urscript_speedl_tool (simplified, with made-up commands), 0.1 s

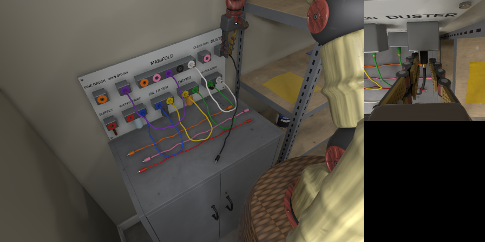R 167 485 977, -8 99 14, 87 0 50, 20. Base. Camera 781, -8 68 73, 99 11 0

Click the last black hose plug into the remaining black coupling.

speedl(in_tool([0.000, 0.000, 0.000, 0.00, 0.00, 0.00]), a=5)
rq_move(210)
set_base([0.000, 0.000, 0.00])
